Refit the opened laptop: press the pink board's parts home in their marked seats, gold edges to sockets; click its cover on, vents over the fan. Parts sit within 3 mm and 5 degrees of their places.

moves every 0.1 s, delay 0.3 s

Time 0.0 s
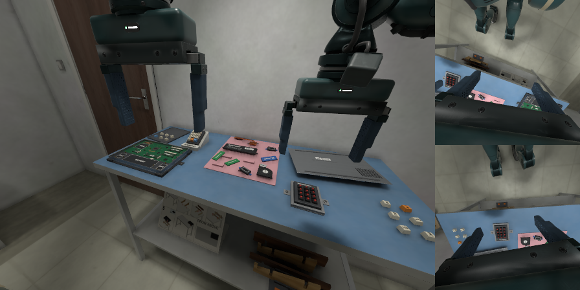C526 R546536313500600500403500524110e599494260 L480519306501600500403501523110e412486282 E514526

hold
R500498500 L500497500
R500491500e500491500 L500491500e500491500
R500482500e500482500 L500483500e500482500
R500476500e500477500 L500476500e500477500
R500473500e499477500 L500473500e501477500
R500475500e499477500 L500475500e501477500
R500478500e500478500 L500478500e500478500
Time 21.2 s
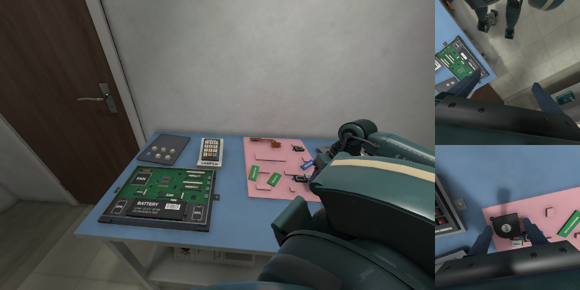C535 R590607338499600500400499508066e618553267 L425515258501600500424501435110e405482189 E460536

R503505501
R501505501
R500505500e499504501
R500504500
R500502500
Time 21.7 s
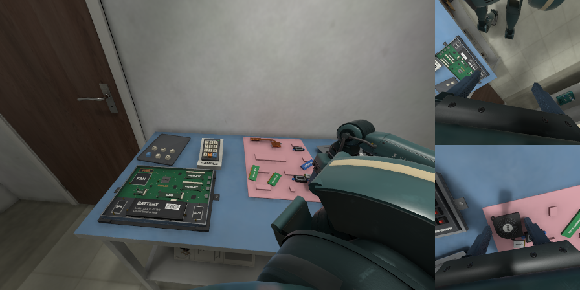C535 R591608338500600498400500509070e619552268 L425515258501600500424501435110e405482189 E460536

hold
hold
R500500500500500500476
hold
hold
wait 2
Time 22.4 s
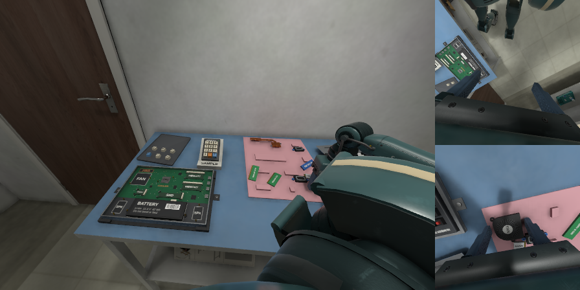C535 R591609338500600498400500509070e618553268 L425515258501600500424501435110e405483189 E460536

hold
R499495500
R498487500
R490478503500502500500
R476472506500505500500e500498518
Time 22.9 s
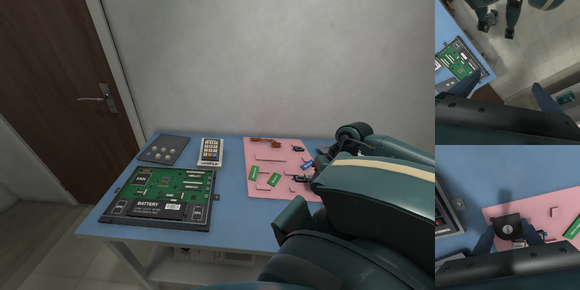C535 R591609338500600498400500509057e618553268 L425515258501600500424501435110e405483189 E460536

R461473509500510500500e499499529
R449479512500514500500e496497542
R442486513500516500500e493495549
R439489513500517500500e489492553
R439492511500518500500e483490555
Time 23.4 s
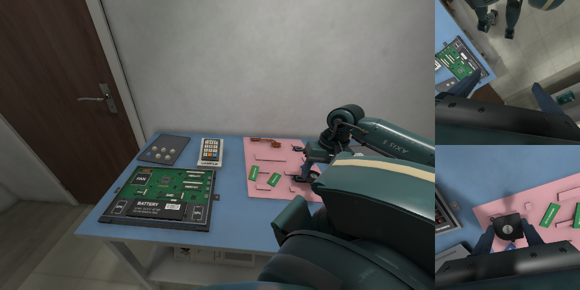C535 R579597341500600499402500519057e618552275 L425515258501600500424501435110e405482189 E460536

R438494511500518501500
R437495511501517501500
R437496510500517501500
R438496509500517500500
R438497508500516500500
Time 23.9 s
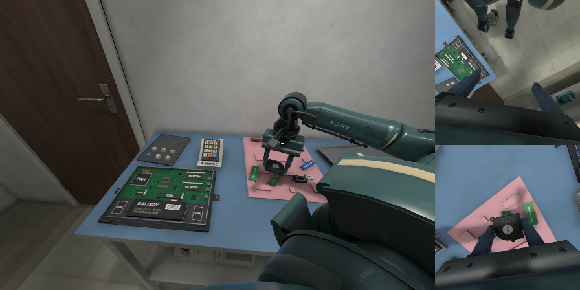C535 R546593347500600499412501548057e611547304 L425516258500600500424501435110e404483189 E460536

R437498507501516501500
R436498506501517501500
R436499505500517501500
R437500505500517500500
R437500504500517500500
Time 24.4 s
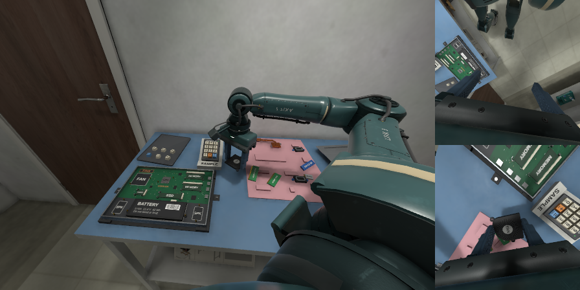C535 R512591351500600499431501572057e588539331 L425516258500600500424501435110e404483189 E460536

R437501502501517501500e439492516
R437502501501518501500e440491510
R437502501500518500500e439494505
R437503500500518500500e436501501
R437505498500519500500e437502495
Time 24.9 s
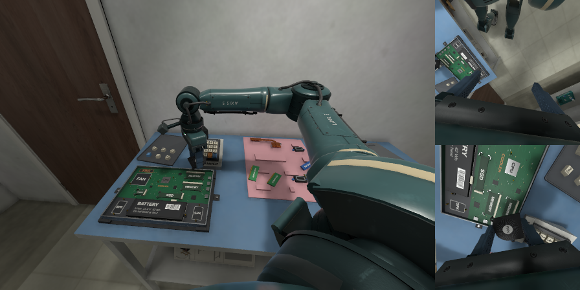C535 R478591352501600499457501590057e557535345 L425515258500600500424501435110e405482189 E460536

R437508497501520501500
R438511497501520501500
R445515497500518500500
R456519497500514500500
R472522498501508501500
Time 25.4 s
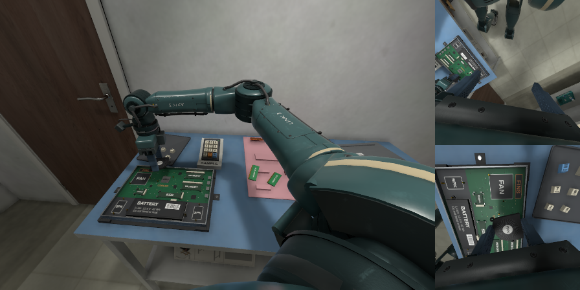C535 R444594351501600499491502600057e522534344 L425515258501600500424501435110e405482189 E460536

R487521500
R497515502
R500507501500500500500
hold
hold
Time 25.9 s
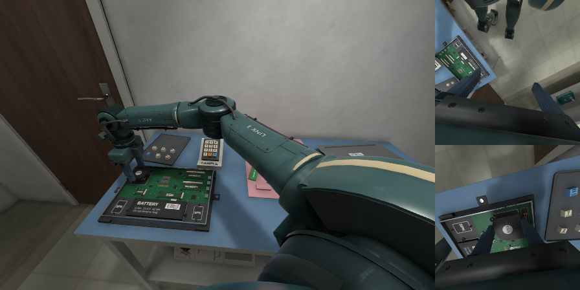C535 R427604349500600499508501600057e501540335 L425515258500600500424501435110e405482189 E460536

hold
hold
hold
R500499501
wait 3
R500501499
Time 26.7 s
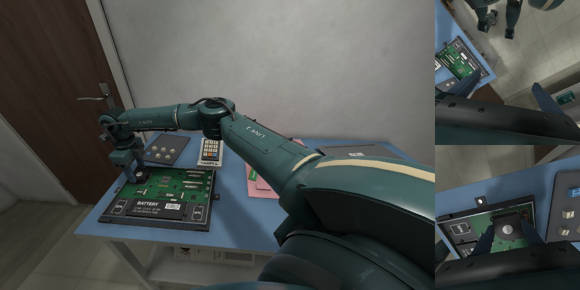C535 R427605349500600499508501600057e501541335 L425515258501600500424501435110e405482189 E460536

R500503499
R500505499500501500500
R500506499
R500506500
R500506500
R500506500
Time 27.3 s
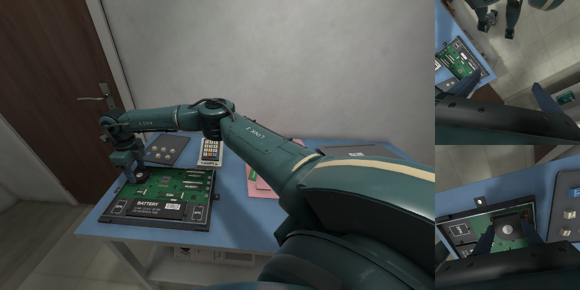C535 R427606349500600499509501600057e501542335 L425515258501600500424501435110e405482189 E460536

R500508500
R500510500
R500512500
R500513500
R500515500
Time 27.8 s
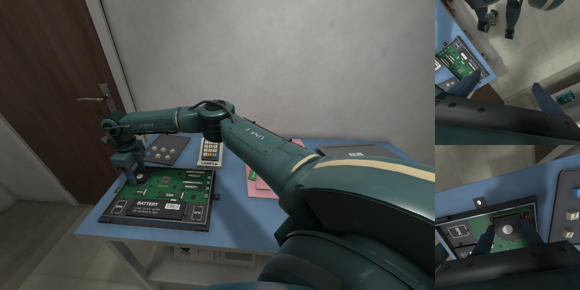C535 R427608349500600498509502600057e501543336 L425515258500600500424501435110e404482189 E460536

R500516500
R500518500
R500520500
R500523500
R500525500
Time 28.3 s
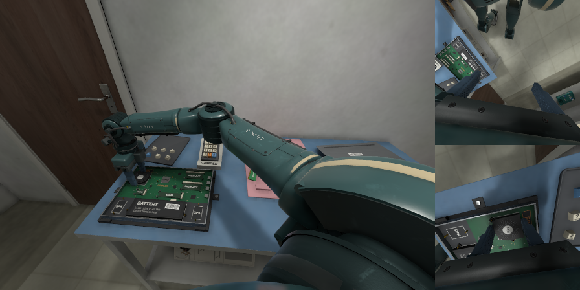C535 R427609349499600498509502600057e500544336 L425515258500600501424501435110e404483189 E460536

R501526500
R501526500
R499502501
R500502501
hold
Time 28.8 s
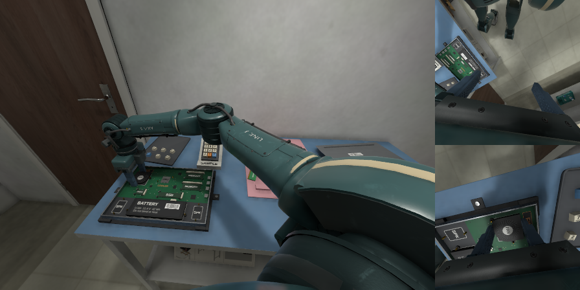C535 R426610350499600499509501600057e500544336 L425515258500600501424501435110e404483190 E460536

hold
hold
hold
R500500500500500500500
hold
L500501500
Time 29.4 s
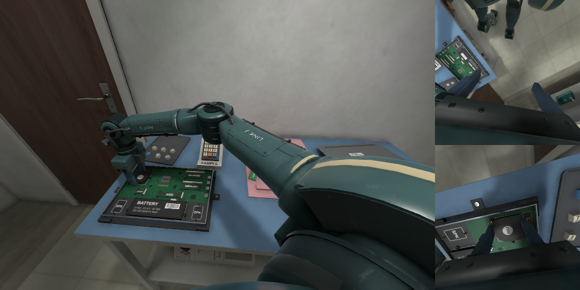C535 R427610349500600499509501600057e501544335 L425515258501600500424501435110e405482189 E460536

hold
R500500500500500500510
R500500500500500500507
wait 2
R500499500
R502494499499500500500
R506487498
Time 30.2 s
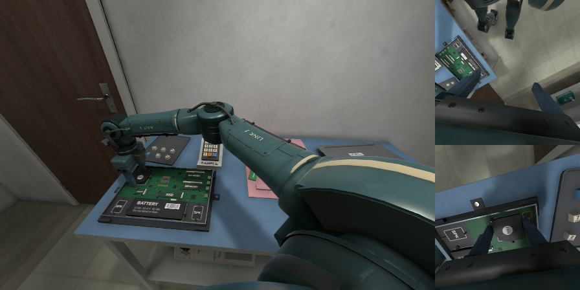C535 R427610349500600499509501600064e501544335 L425515258501600500424501435110e405482189 E460536

R518482494500501499500
R531481489501503498500
R545483487502504497500
R555488486503505496500
R562492487503506496500
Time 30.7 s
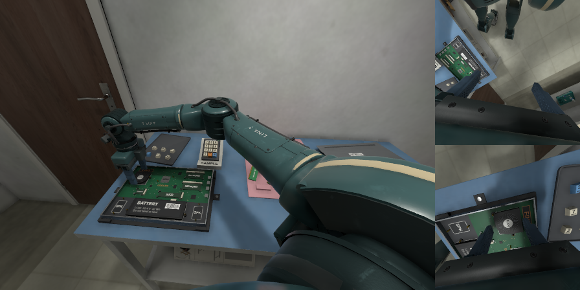C535 R430605348500600499509501600064e505541337 L425515258501600500424501435110e405482189 E460536

R563494489502506496500
R563496493502505496500
R564498497502505496500
R564499501502505496500
R564500504502505496500e556499494
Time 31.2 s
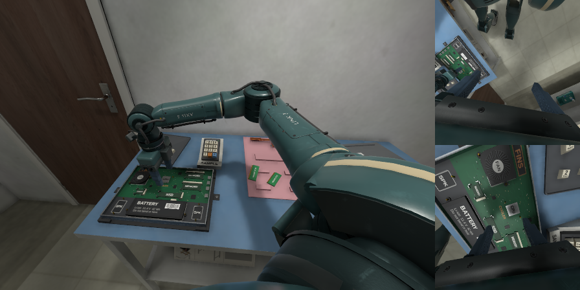C535 R459599342506600504518495598064e531534346 L425515258501600500424501435110e405483189 E460536

R564500507502505495500e555501490
R563501510502505495500e555505486
R562502514502505496500e554507481
R562503517502505496500e551508477
R560504519502505496500
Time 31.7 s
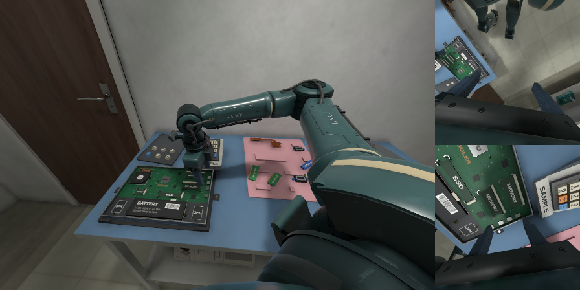C535 R492598343513599507526489596064e561534344 L425515258501600500424501435110e405483189 E460536

R557505521502505495500
R550507520502505496500
R539509517501504497500
R525511512501502498500
R513512507
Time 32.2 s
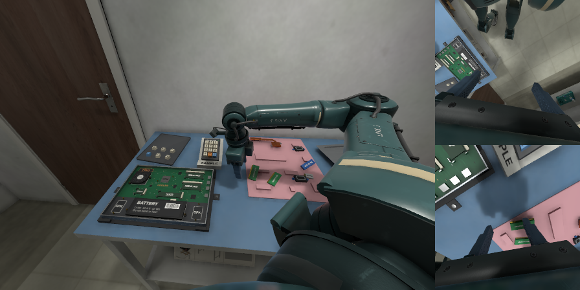C535 R525599352520597509534484593064e587539332 L425515258501600500424501435110e405482189 E460536

R505508503
hold
hold
hold
hold
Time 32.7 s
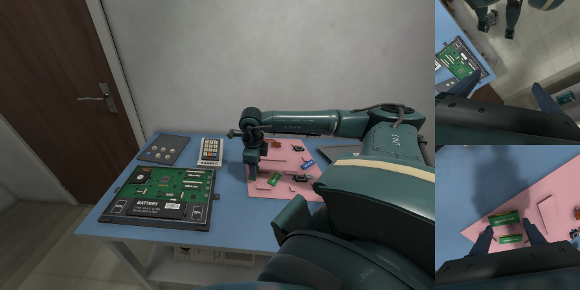C535 R537604358523597510537482591064e595542326 L425515258501600500424501435110e405482189 E460536

hold
R499501500
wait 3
R499501498497501498518
R498502498496501496500
R498504499497501496500
R499505499
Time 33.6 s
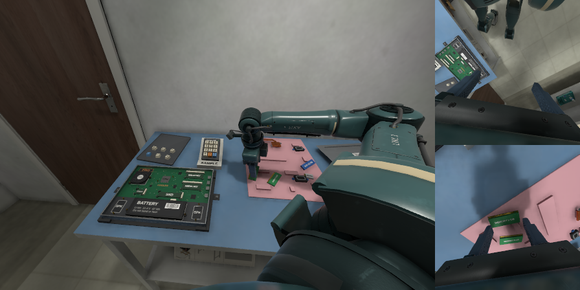C535 R537604358524597510537481591064e595542326 L425515258501600500424501435110e405482189 E460536

R500507500
R501509500
R500508500
R500505500
hold
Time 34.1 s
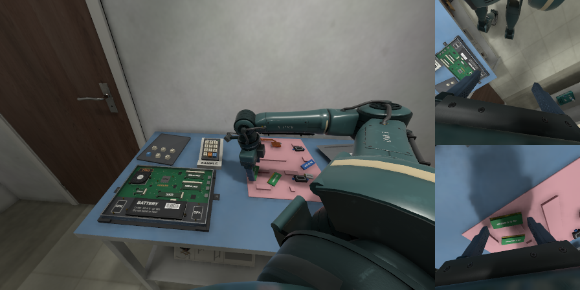C535 R536607357528596506537484591082e591541329 L425515258501600500424501435110e405482189 E460536

hold
hold
hold
R500500500500500500476
hold
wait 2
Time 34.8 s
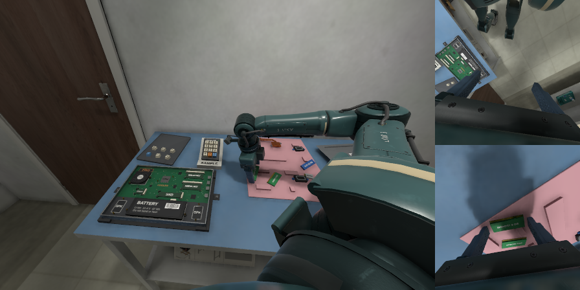C535 R536609357528596506537484591082e591542329 L425515258501600500424501435110e405482189 E460536

hold
hold
R500499500
R499492500
R495484499499502501500
R485480498498510501500
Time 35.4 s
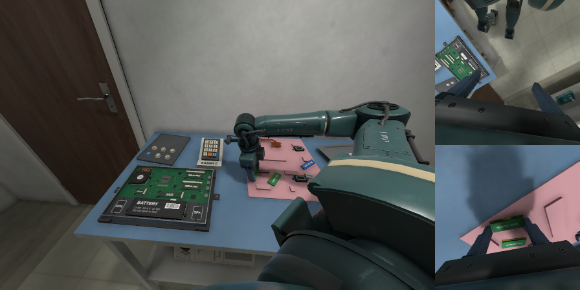C535 R536609357528596506537484591068e591542329 L425515258501600500424501435110e405482189 E460536

R473480496497519501500
R462484495496526501500e466486522
R455489495496530502500e463487522
R451494495496531503500
R450498494496531503500
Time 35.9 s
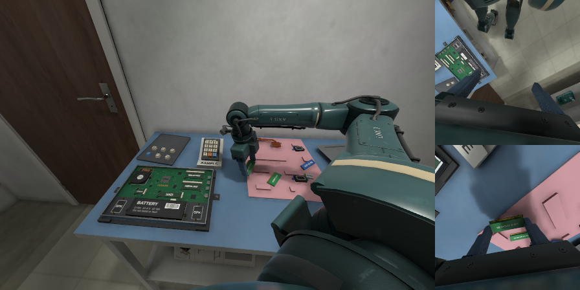C535 R528601356527596497554487583068e587540332 L425515258501600500424501435110e405482189 E460536

R449499494497531504500
R449500494497531504500
R450502495498531505500
R452504496498531505500
R459506498499527504500
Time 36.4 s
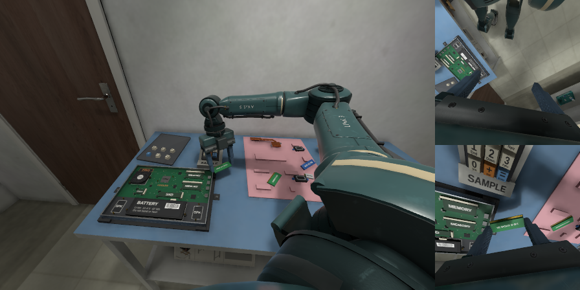C535 R501598353515597478591495541068e567536342 L425515258500600500424501435110e405482189 E460536

R468509498499521503500
R479512499500513503500
R490513499500507502500
R497509500
hold
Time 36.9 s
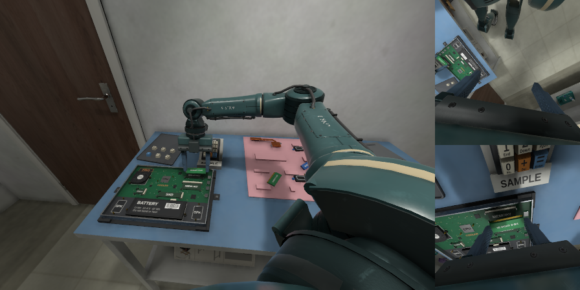C535 R480602351497596473600502494068e555537345 L425515258501600500424501435110e405482189 E460536

hold
hold
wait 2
R500501502498500499500
R500502503496500499500
R499504502496499499500
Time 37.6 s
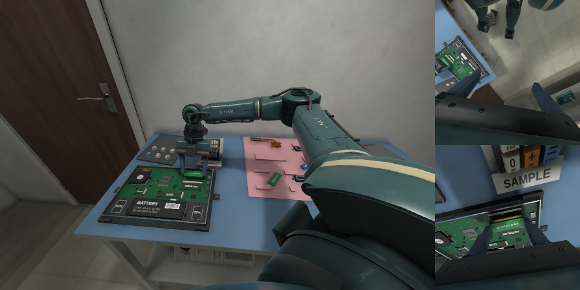C535 R478605351494596473599503491068e554539346 L425515258501600500424501435110e405482189 E460536

R500505501
R500506501500500500500
R500506501
R500506500e499498500
R500507500
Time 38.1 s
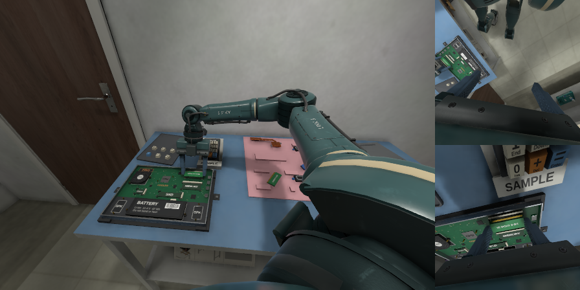C535 R478606352496595469600501491068e552540346 L425515258501600500424501435110e405482189 E460536

R500509500
R500512500
R500514500
R500516500
R500518500
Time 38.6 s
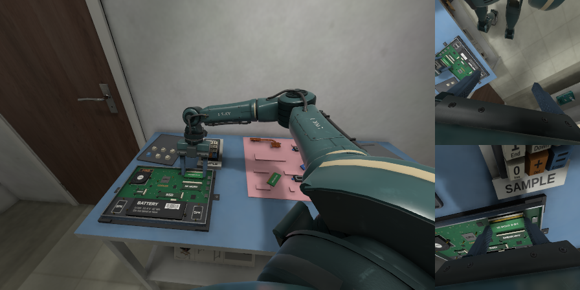C535 R478608352495595470600503491068e551540347 L425515258500600501424501435110e404483189 E460536

R500520500
R500522500
R500524500
R499502501500500500500
hold
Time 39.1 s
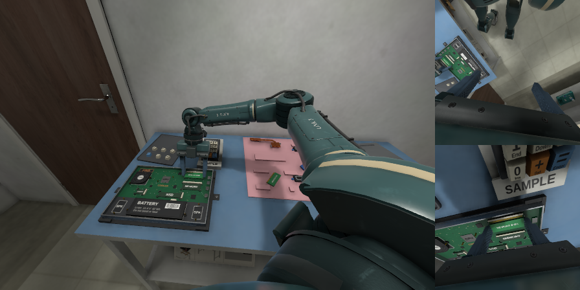C535 R478608353496595469600501491068e550540347 L425515258500600501424501435110e404483190 E460536

hold
hold
R499502501
hold
R500501501500500500500
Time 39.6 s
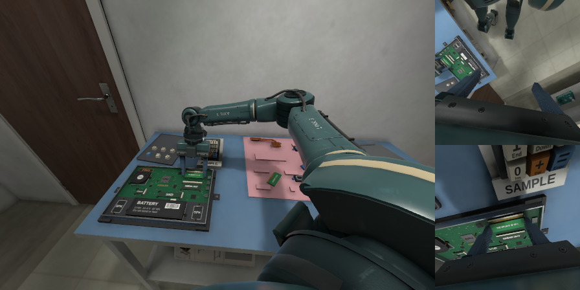C535 R478608352497595469600501491068e551540346 L425515258501600500424501435110e404483189 E460536

hold
hold
hold
R500500500
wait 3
R500500500500500500510
R500500500500500500507
hold
hold
R500499500
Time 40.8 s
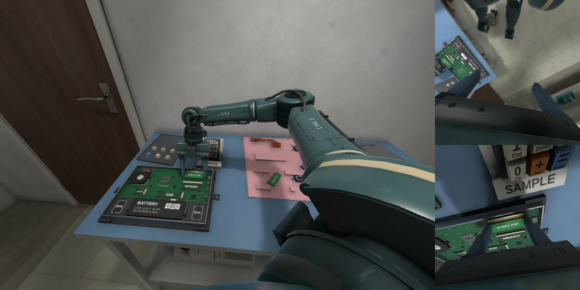C535 R478608352497595469600501491075e551540346 L425515258501600500424501435110e405482189 E460536

R501494500500500501500
R503487499500499501500
R510482499501491501500
R519481500502482500500
R527485500503474500500
R532489500504469501500
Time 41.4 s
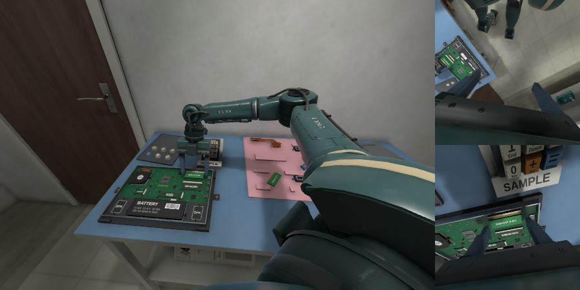C535 R479604352496595469600501493075e552539346 L425515258501600500424501435110e405482189 E460536

R534493499504467501500
R535495500504467501500
R535496500504467501500
R535497500503467502500
R536498500503467502500
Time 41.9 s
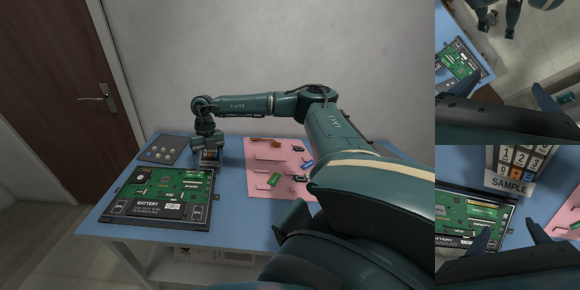C535 R495598352509597477590502544075e561536344 L425515258501600500424501435110e405483189 E460536

R536499500503467503500
R535499500502467503500
R535500500501467503500
R535501499501466504500
R535502499501467504500
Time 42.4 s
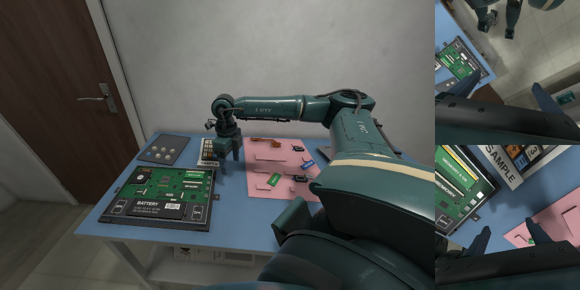C535 R514597352514599491548501588075e578538338 L425515258501600500424501435110e405483189 E460536

R534502499500467503500
R533502499499466503500
R533503499499466504500
R533505498499467504500e525511466
R531507498498467503500e523513467
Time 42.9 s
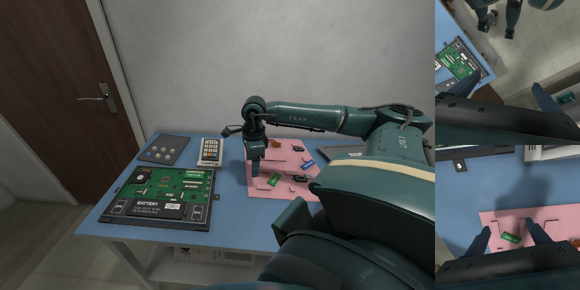C535 R533597352510600500488501599075e596542324 L425515258501600500424501435110e405483189 E460536

R529508498498467503500
R526511498498471502500
R521514498498477501500
R513516500499486501500
R506516500
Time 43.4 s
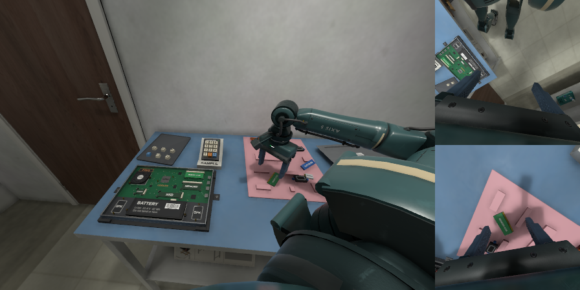C535 R550600351502600501434501575075e609547307 L425515258501600500424501435110e405482189 E460536

R502511500
hold
hold
hold
R500499500500500500463
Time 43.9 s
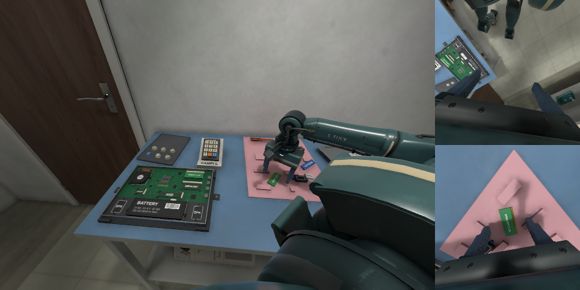C535 R555607351501600500422501563075e612547302 L425515258501600500424501435110e405482189 E460536

hold
R500500500
hold
hold
hold
hold
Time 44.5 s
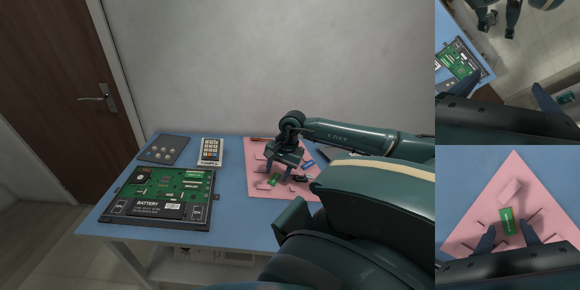C535 R555607351501600500422501563047e612547302 L425515258501600500424501435110e405482189 E460536

hold
R500503500
R500509501499500501500
R500511501
R500508500500501501500e500503499
Re500503499
R500501500500500500500
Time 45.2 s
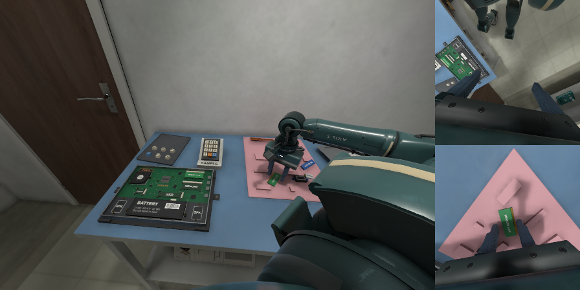C535 R555609351500600499422501563038e612547302 L425515258501600500424501435110e405482189 E460536

hold
hold
hold
hold
R500500500500500500476
